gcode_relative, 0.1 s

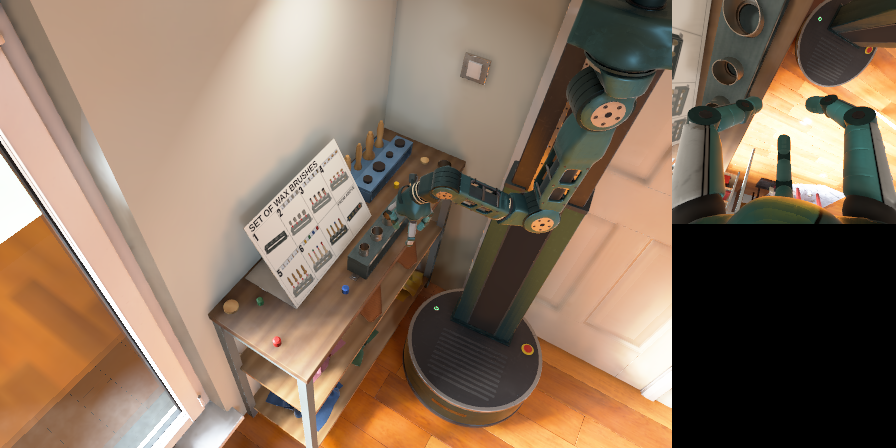R 184 -305 159, 0 0 -100, 10 100 0, 59, tips 0 -38 152, 33 19 152, -33 19 153. Base. Camera 1050 -76 1233, -57 -30 -77, -48 88 1

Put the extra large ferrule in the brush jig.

G91 G1 X0.0 Y0.0 Z0.0 A0.0 B0.0 C0.0 S58.9
M100 (base) -0.2 0.0 -1.0
